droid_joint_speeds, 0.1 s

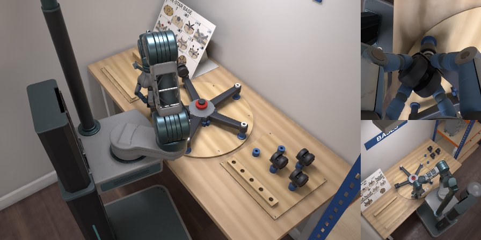R joints 38 -119 13 117 -2 55 107, 231 212 120, -3 -8 -100, 91 -41 0, 42, tips 0 -30 156, 32 0 156, 0 31 156, -29 0 155. Torso joints 587. Base. Camera -83 -820 1130, 27 63 -73, 91 -41 -1

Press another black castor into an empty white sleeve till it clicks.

[0.00, 0.00, -0.04, -0.01, 0.00, 0.05, 0.01, 0.83, 0.000, 0.000, 0.000, 0.000, 0.000, 0.000, 0.000, 0.000, 0.000, 0.000, 0.000, 0.000, -0.002, 0.000, 0.000, 0.00]
